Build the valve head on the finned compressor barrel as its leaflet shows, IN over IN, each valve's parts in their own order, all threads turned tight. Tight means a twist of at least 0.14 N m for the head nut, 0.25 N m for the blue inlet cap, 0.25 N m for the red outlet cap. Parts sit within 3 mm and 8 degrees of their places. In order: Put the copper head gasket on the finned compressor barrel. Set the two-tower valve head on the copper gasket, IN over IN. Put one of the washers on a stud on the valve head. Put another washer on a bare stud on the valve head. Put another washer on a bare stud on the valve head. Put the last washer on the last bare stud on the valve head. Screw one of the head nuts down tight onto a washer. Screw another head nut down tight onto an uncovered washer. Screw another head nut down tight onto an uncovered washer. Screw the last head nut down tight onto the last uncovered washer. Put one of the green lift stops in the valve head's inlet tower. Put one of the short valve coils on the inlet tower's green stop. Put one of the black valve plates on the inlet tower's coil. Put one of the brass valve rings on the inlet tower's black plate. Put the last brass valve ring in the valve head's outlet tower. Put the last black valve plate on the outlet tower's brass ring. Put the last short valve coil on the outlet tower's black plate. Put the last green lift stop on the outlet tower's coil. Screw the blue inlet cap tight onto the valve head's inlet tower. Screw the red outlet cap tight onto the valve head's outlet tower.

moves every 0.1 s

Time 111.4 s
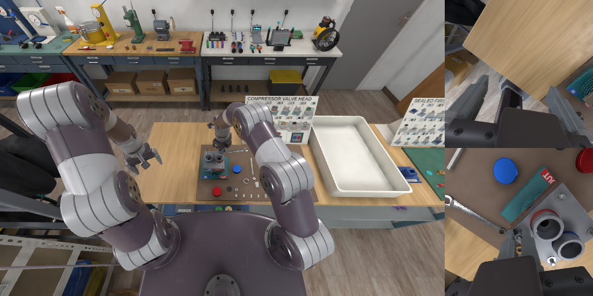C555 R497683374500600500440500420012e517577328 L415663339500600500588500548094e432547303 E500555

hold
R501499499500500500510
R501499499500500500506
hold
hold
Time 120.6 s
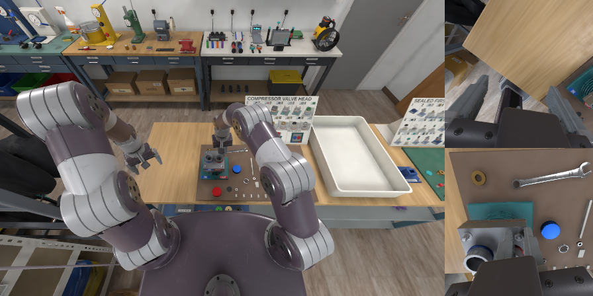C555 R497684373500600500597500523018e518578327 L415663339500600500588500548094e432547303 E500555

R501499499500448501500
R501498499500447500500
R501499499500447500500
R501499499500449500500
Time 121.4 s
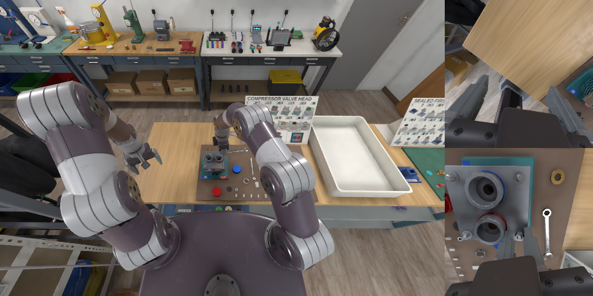C555 R497683373500600500483500599018e518578327 L415663339500600500588500548094e432547303 E500555

R501499499500447500500
R501499499500447501500
R501499499500447501500
R501499499501448501500
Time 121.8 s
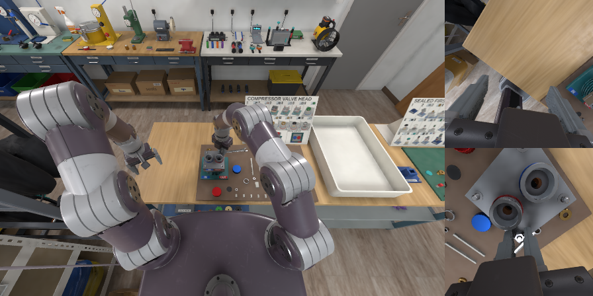C555 R497683373500600500417501555018e518578327 L415663339500600500588500548094e432547303 E500555

R501499499501452501500
R501499499500471500500
R501499499500489500500
hold
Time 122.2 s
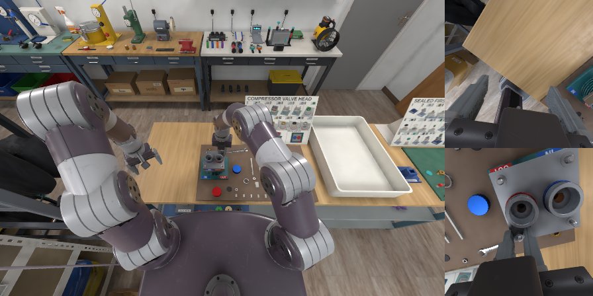C555 R497683373500600500401500511018e518578327 L415663339500600500588500548094e432547303 E500555

hold
R501499499500501500490
hold
hold
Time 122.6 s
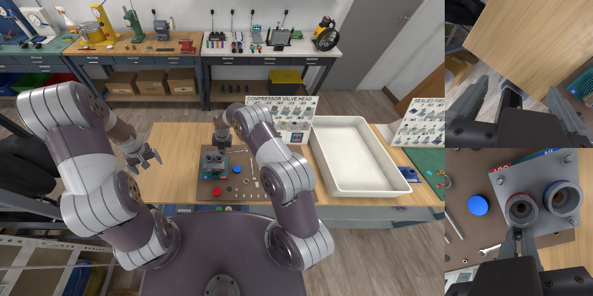C555 R497683374500600500401500512012e518578327 L415663339500600500588500548094e432547303 E500555

hold
R501500499500504500500
R501500499500522500500
R501500499500542500500
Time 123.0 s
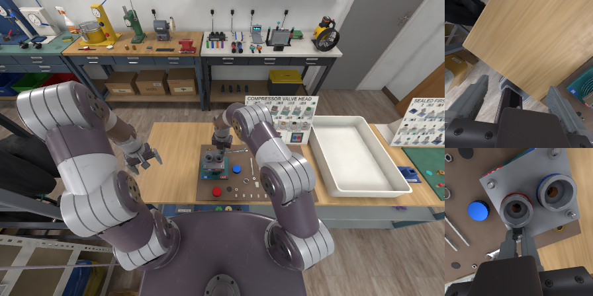C555 R497683374500600500404500526012e518578327 L415663339500600500588500548094e432547303 E500555

R501500499500551500500
R502500499500552499500
R502500499500553499500
R502500499500552499500
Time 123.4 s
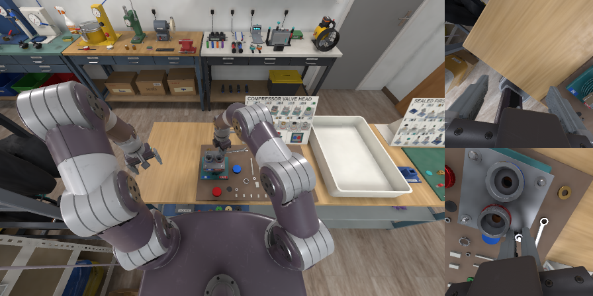C555 R497683374500600500451500587012e518578327 L415663339500600500588500548094e432547303 E500555

R502500499500552500500
R502500499500552500500
R502500498500552499500
R502500498500552499500
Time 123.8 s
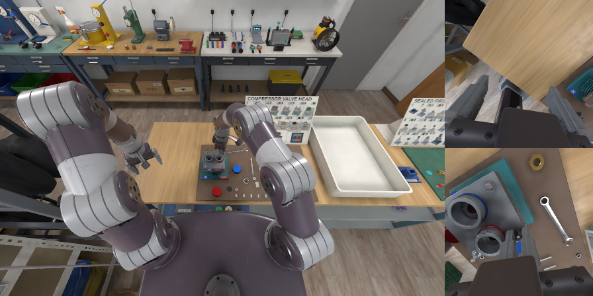C555 R497683374500600500539500592012e518578327 L415663339500600500588500548094e432547303 E500555

R502500498499553500500
R502500498499552500500
R502500498500551499500
R501500498500552499500
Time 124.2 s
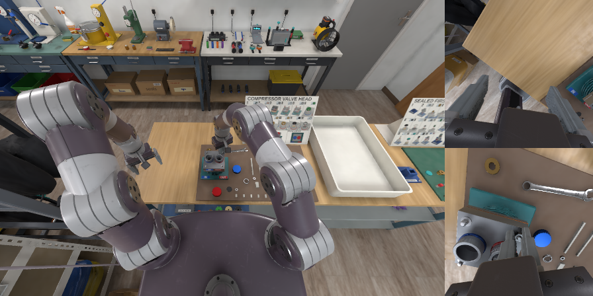C555 R497683374500600500589500545012e518578327 L415663339500600500588500548094e432547303 E500555

R501500498500553500500e499499503 Le500501500
R501500498500552500500
R501500498500552500500
R501500498500552500500
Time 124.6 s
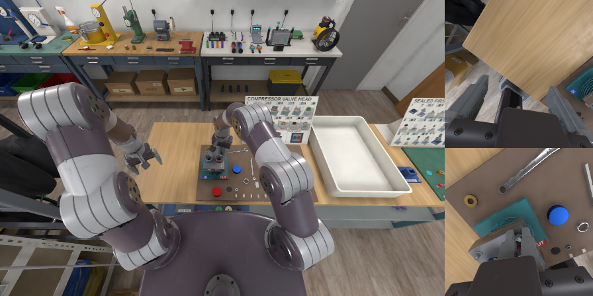C555 R497684374500600500590500457012e517578327 L415663339500600500588500548094e432547303 E500555

R501500498500552500500
R501500498500552500500
R501500498500553500500
R501500498500552500500
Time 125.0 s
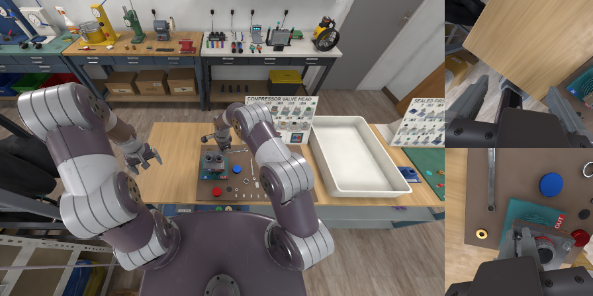C555 R497684374500600500532500405012e517578327 L415663339500600500588500548094e432547303 E500555

R501500498500552500500
R501500498500552500500
R501500499500553500500
R501500499500549500500
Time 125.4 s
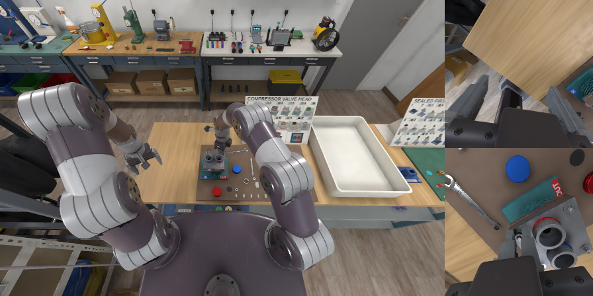C555 R497684374500600500454500411012e518578327 L415663339500600500588500548094e432547303 E500555

R501499499500530500500
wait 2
R501499499500500500500
hold
R501499499500500500510
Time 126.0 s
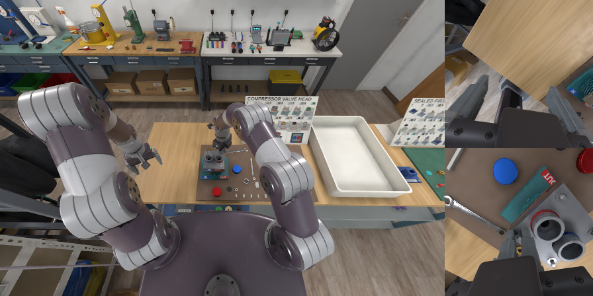C555 R497684374500600500440500420012e518578327 L415663339500600500588500548094e432547303 E500555

R501499499500500500506
hold
hold
R501500499500496500500
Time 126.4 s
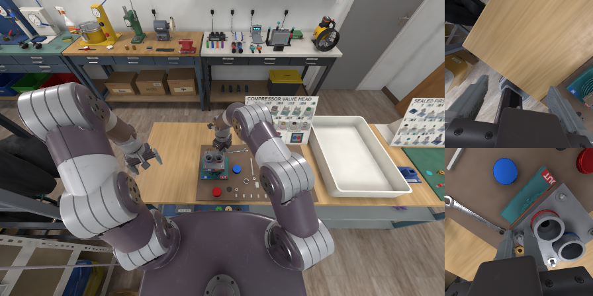C555 R497684374500600500440500420018e517578327 L415663339500600500588500548094e432547303 E500555

R501500499500477500500
R501499499500458500500
R501499498500450501500
R501499498500448501500
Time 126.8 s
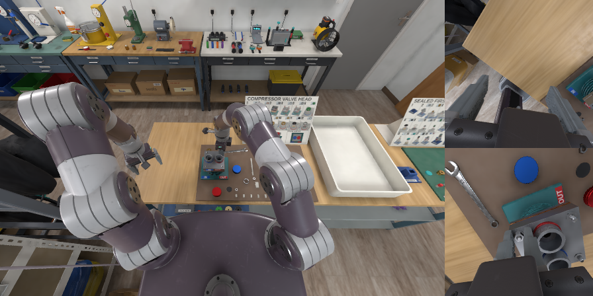C555 R497684374500600500479500402018e517578327 L415663339500600500588500548094e432547303 E500555

R501499499500448501500
R501499499500448500500
R501499499500447500500
R501499499500447501500
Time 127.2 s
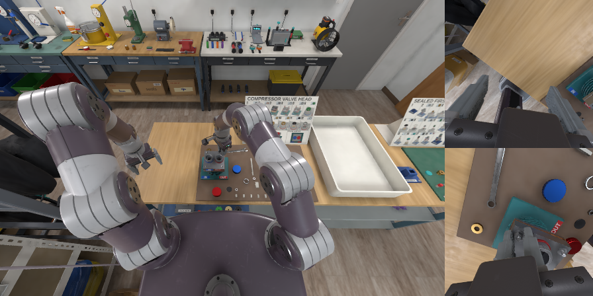C555 R497684373500600500564500423018e517578327 L415663339500600500588500548094e432547303 E500555

R501499499500448501500
R501499499500448500500
R501499499500447500500
R501499499500448500500
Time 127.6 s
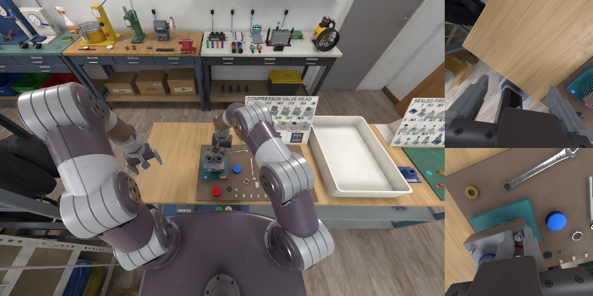C555 R497684373500600500600500493018e517578327 L415663339500600500588500548094e432547303 E500555

R501499499500448501500
R501499499500448501500
R501499499500448500500
R501499499500447500500
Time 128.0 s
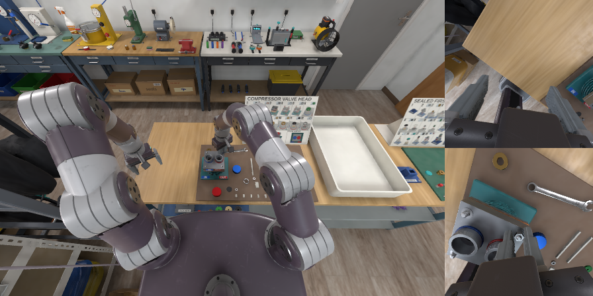C555 R497684373500600500574500567018e517578327 L415663339500600500588500548094e432547303 E500555

R501499499500447500500
R501499499500447500500
R501499499500449501500
R501499499500449501500
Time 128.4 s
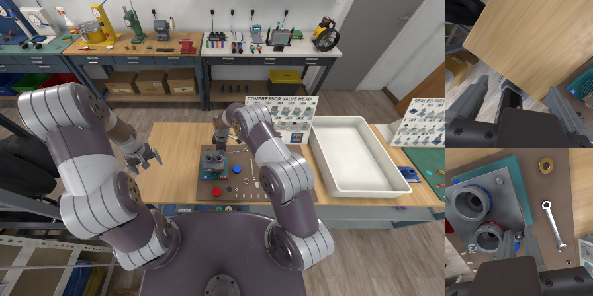C555 R497684373501600500513500599018e517578327 L415663339500600500588500548094e432547303 E500555

R501499499500447501500
R501499499500448500500
R501499499501448500500
R501499499501448501500
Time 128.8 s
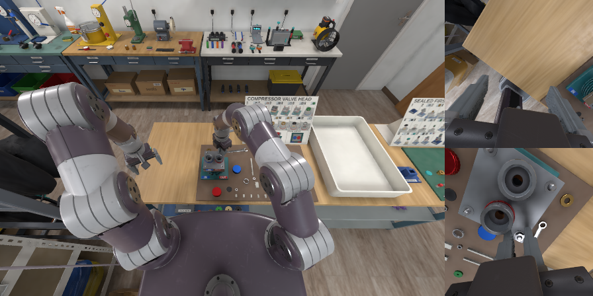C555 R497684373501600500430500572018e517578327 L415663339500600500588500548094e432547303 E500555

R501499499500447501500
R501499499500452500500
R501499499500471500500
R501499499500490500500
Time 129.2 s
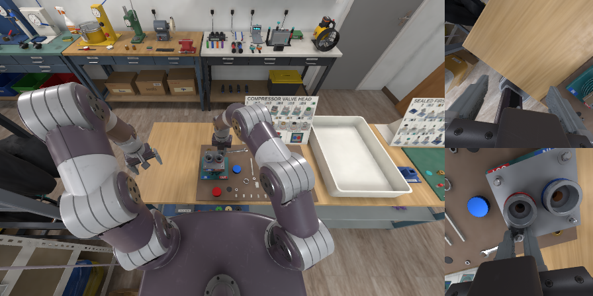C555 R497684373501600500401501513018e517578327 L415663339500600500588500548094e432547303 E500555

hold
hold
R501499499500501501489
hold
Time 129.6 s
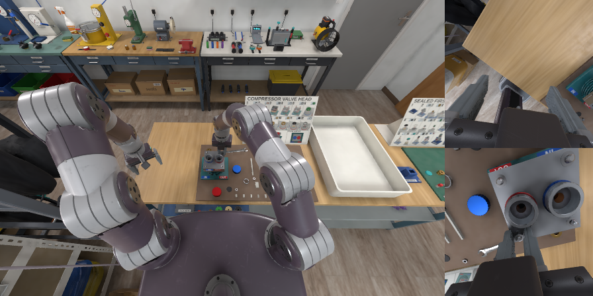C555 R497684374500600500401500512012e517578327 L415663339500600500588500548094e432547303 E500555

hold
hold
R501499499500504500500
R501499499500522500500
